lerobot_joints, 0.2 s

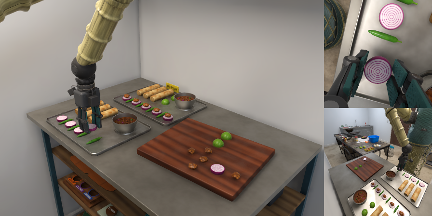R joints 111 19 33 113 -86 -38 4, 621 -83 71, -1 -1 -100, 98 -21 -1, 44. Torso joints 799. Base. Camera -115 -866 639, 76 48 -43, 53 -85 0
{"j1.pos": 111.4, "j2.pos": 18.8, "j3.pos": 33.4, "j4.pos": 113.3, "j5.pos": -86.1, "j6.pos": -38.1, "j7.pos": 4.1, "grip.pos": 39, "t1.pos": 799.4, "forward.pos": 0.0, "left.pos": 0.0, "turn_left.pos": 0.0}

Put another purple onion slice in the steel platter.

{"j1.pos": 109.2, "j2.pos": 17.0, "j3.pos": 33.4, "j4.pos": 112.0, "j5.pos": -88.2, "j6.pos": -36.9, "j7.pos": 6.6, "grip.pos": 38, "t1.pos": 799.4, "forward.pos": 0.1, "left.pos": 0.0, "turn_left.pos": 0.0}
